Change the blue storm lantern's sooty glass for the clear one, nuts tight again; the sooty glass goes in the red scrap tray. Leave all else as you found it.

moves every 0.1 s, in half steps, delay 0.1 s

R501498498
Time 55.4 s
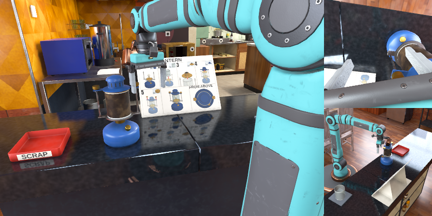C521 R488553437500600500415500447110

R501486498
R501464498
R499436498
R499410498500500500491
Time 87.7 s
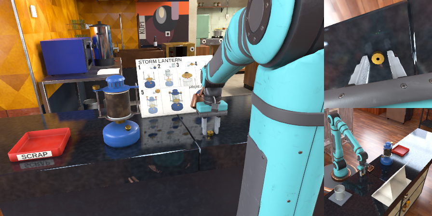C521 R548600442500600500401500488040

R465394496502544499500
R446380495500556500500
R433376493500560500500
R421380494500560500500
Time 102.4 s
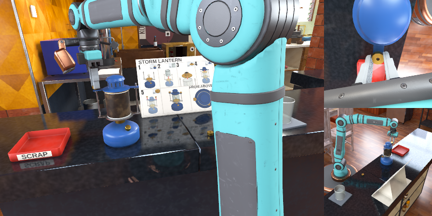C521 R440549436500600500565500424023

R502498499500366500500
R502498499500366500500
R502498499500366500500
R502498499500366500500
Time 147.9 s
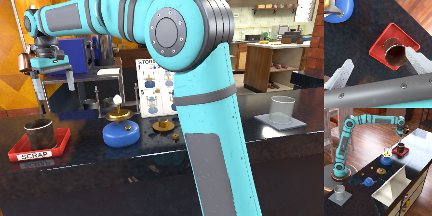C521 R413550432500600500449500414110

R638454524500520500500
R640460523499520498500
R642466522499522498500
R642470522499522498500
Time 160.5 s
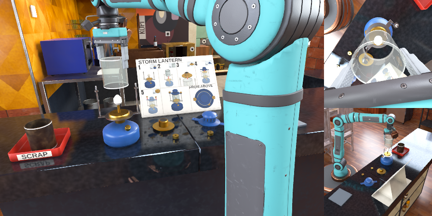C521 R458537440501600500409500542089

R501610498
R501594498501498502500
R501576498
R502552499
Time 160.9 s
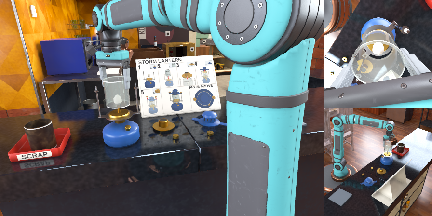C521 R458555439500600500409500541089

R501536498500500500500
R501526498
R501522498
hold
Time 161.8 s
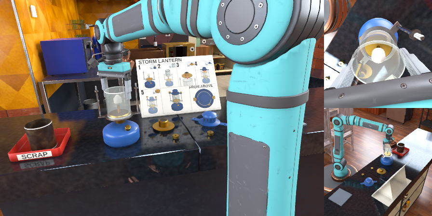C521 R458561439500600500409500541103

hold
hold
R499498498
hold
hold
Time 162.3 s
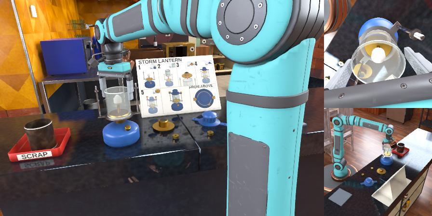C521 R458561440500600500409500541106

R501498498
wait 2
R502478499
R502456499500500500497
R505422496500498500500
R513400494500496500496
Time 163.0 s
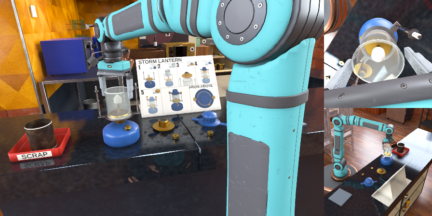C521 R458557440500600500409500541103

R534390488500492500500
R560394484500492500495
R588412486
R608436493500498500495
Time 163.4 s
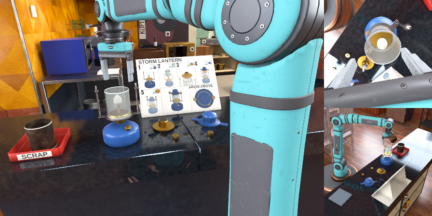C521 R464540438500600500407500537094

R618474511500502500500
R619508527500504500495
R607542543
R591568554499502498495
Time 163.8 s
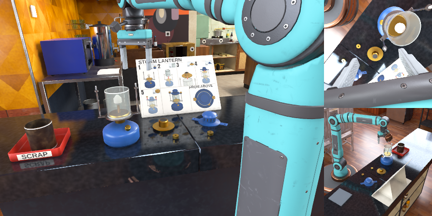C521 R483536440499600500408499538084

R573586562499498498500
R557600565501494498494
R543608560502492499500
R534612557502490499495
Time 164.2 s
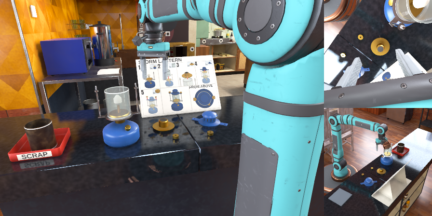C521 R495550451500600500407500537073

R526616551502488499500
R518620545500486500496
R512618534500484500500
R507612525500484500500
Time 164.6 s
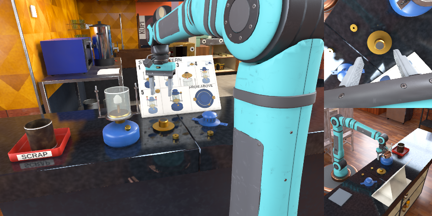C521 R500570459500600499405500530064

R505590515502488499500
R502566508502490499500
R501536502
hold
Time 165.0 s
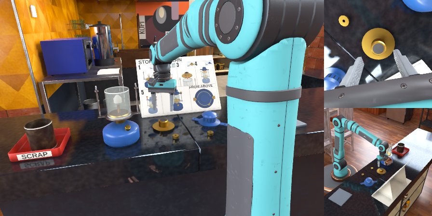C521 R501586462500600500403500523064

hold
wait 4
R499496496
hold
hold
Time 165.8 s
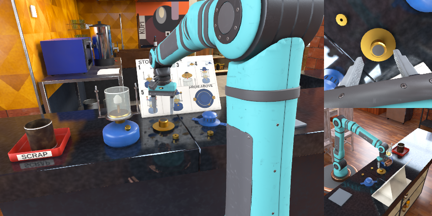C521 R500587462500600500403500522064

R499516496
R499536496
R499556496
R499562498
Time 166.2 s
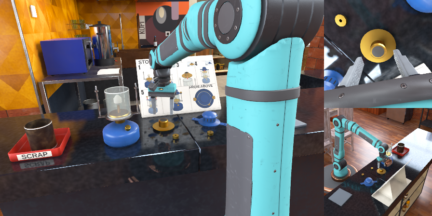C521 R500590462500600500403500522064

R499554498
R499542498
R501524498
hold
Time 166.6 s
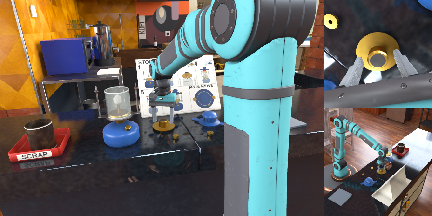C521 R500599462500600500403500522064

hold
R499498498500500500460
R499498498500500500460
R499498498500500500460
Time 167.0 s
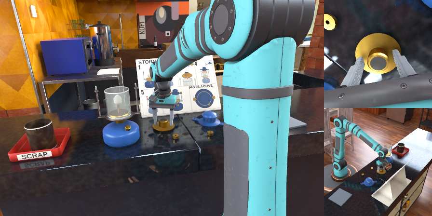C521 R500600462500600500403500522041

R499498498500500500490
R499498498500500500490
R499498498500500500490
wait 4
R499478498
R499454498
R499416498
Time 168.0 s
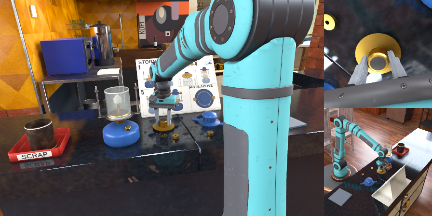C521 R500599462500600500403500522041

R499390496500498500500
R496372495500496500500
R492364494500494500500
R487362491500494500500
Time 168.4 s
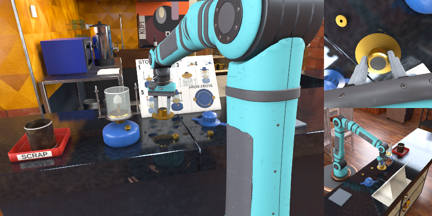C521 R500582462500600500402500521041

R483362491500492500500
R476364484500492500500
R469366480500490500500
R457370473500486500500
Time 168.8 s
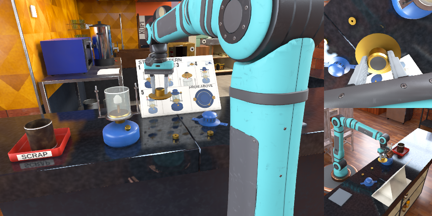C521 R497559460500600500401500517041

R442378467500484500500
R423396458500480500500
R410416450500478500500
R395444441500474500500
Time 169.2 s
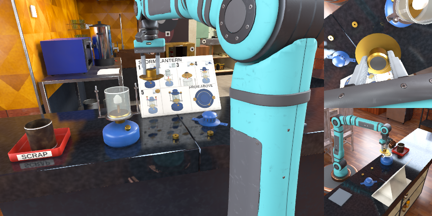C521 R484538454501600500400501505041

R388470437501472502500
R387500436499472502500
R395518441499472502500
R417526452498478501500
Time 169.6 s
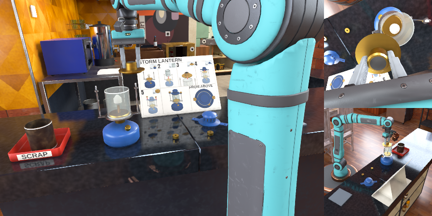C521 R468535445500600500400500491041

R440524466500484500500
R469516480
R487506491
hold
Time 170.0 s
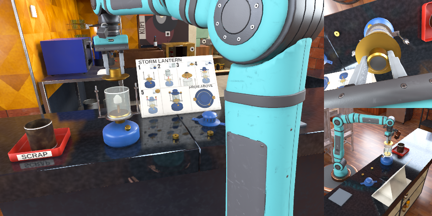C521 R458539439501600500402501482041

hold
hold
R501498498
hold
R503500497
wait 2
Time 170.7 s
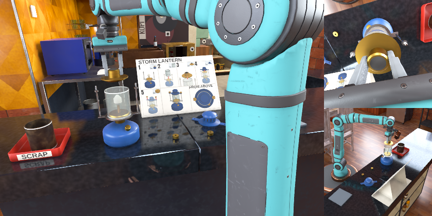C521 R458539439500600500402500482041

hold
hold
R502516499
R502534499
R502546499
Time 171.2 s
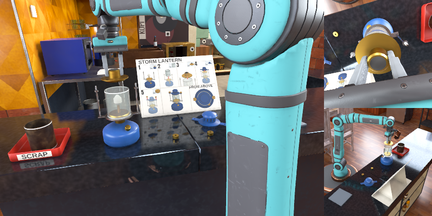C521 R458540439500600500402500482041

R501546498
R501538498
R501530498
R502518499
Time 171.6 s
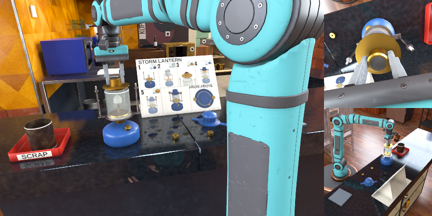C521 R458548439500600500402500482041

hold
hold
R501500498500500500522
hold
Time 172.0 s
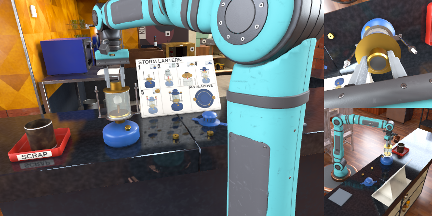C521 R458550439500600500402500482041

hold
hold
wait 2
R502476499
R504452501
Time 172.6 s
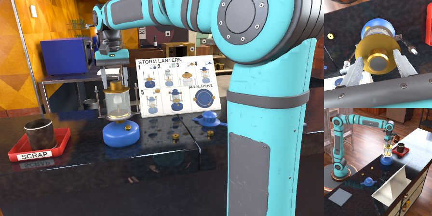C521 R458550439500600500402500482063

R518430505500502500500
R537426512500506500504
R572444525500514500500
R605472536500522500504
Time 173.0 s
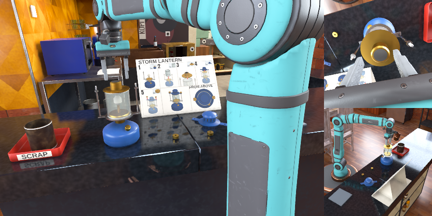C521 R461540440500600500401500484067

R625500542500526500500
R633520546500528500500
R633532546500528500500
R633538546502528499505
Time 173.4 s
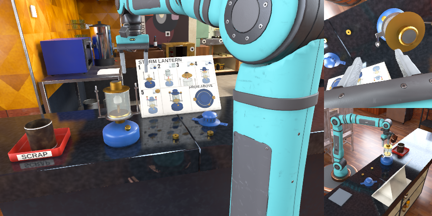C521 R484540449499600500400499501070

R630544545501528498500
R628546545501526498503
R628552543499526498500
R626554544500526500503
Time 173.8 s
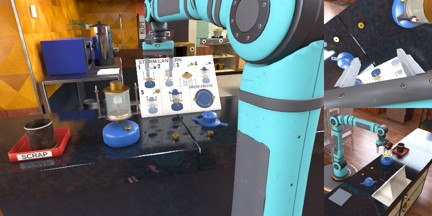C521 R503547456500600500401500515078

R625558542501526498500
R623560543501526498503
R623566541501524498500
R619570542502524499503
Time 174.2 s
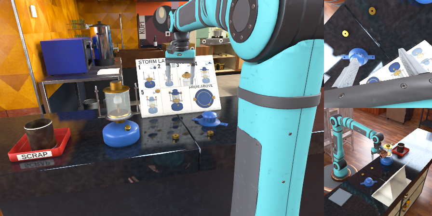C521 R524557463500600500404500529084

R616576541501522498500
R609582538499522498500
R600588533499518498500
R583592527500516500504
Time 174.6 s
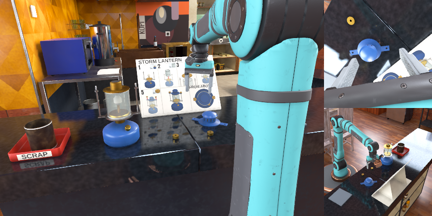C521 R543570470500600500409500542087

R558582518502510499500
R534564511
R513540502501502498500
hold
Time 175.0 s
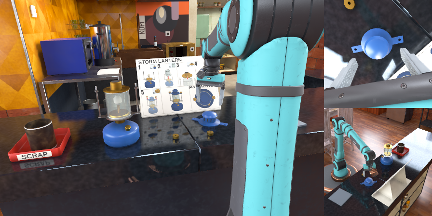C521 R553584474499600500412499547091

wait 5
R499496498
hold
R498496499
hold
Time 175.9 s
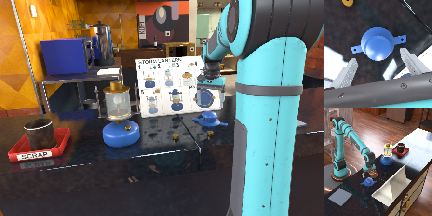C521 R553585474500600500412500547091

hold
hold
R501516496
R502538493
R502560493
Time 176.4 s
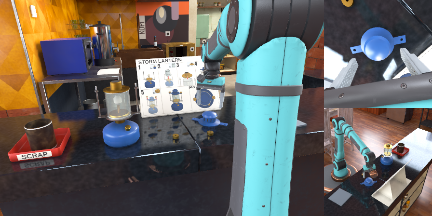C521 R553588473500600500412500547091

R501568496
R499562498
R499548498
R499526498
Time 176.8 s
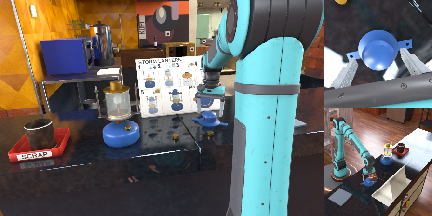C521 R553598473500600500412500547091

hold
hold
R499498498500500500460
R499498498500500500460
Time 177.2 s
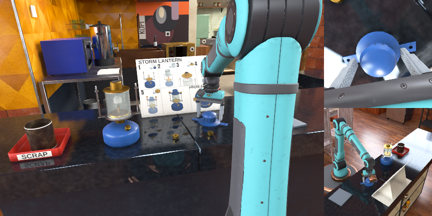C521 R553600473500600500412500547089

R499498498500500500460
R499498498500500500490
R499498498500500500490
R499498498500500500490
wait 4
R499476496
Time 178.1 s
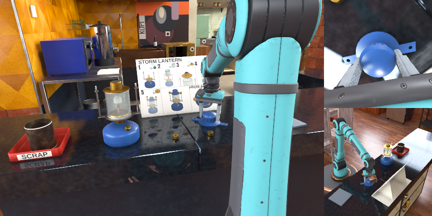C521 R553600473500600500412500547066

R497450497
R485412492502498499500
R471386488502494499500
R453374481500490500500
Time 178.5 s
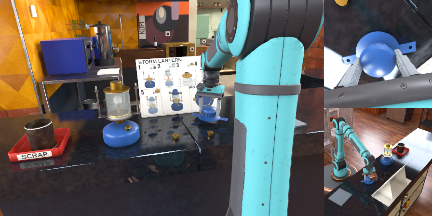C521 R551589473500600500411500546066

R436370475500488500500
R422378469500486500500
R413386465500484500500
R403394462500482500500
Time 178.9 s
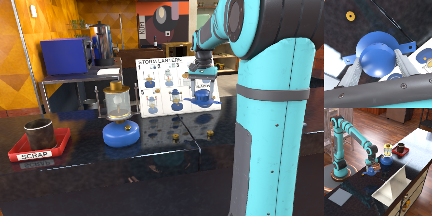C521 R540568468501600500408500539066

R397400462499480502500
R392406459499478502500
R387412456499476502500
R382420456500476500500
